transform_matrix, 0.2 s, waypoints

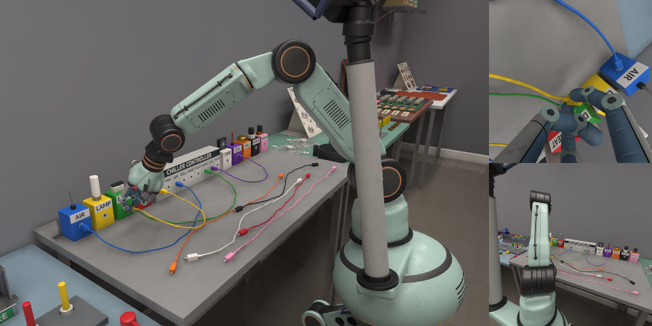R 505 371 900, 47 14 -87, 84 24 49, 19, tips 0 28 101, 12 2 143, -12 2 143. Base. Camera -253 933 1354, 53 -77 -34, -82 -57 1
matrix: -0.277 0.839 0.469 0.505 0.961 0.239 0.139 0.371 0.004 0.489 -0.872 0.900; gripper: 0.019; thumb: 0.000 0.028 0.101; index: 0.012 0.002 0.143; middle: -0.012 0.002 0.143
base: 0.000 0.000 0.000

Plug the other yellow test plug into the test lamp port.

matrix: -0.109 0.857 0.503 0.519 0.994 0.092 0.059 0.405 0.004 0.507 -0.862 0.896; gripper: 0.015; thumb: 0.000 0.028 0.102; index: -0.009 0.000 0.131; middle: 0.009 0.000 0.131
